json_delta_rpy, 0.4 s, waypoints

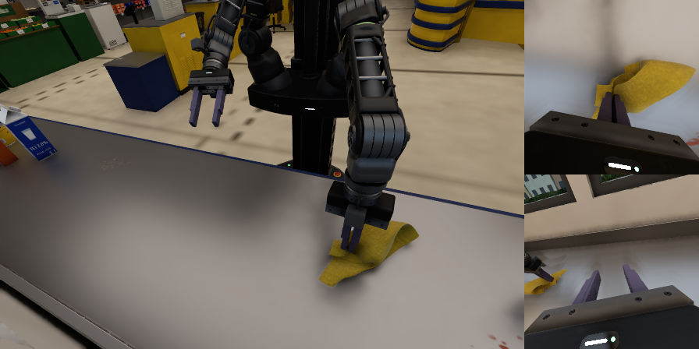R 580 -110 1035, 85 22 -47, 25 -97 0, 50. L 692 286 850, 11 0 -99, 7 100 1, 5. Camera 1010 270 1329, -65 -36 -67, -40 91 -10

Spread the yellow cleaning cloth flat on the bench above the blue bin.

{"right": {"position": {"x": 0.4, "y": 0.0, "z": -0.8}, "rotation": {"roll": -0.2, "pitch": 0.4, "yaw": 0.0}}, "left": {"position": {"x": -6.6, "y": 2.6, "z": 20.0}, "rotation": {"roll": 0.0, "pitch": 0.3, "yaw": 0.0}, "grip": 0.06}}
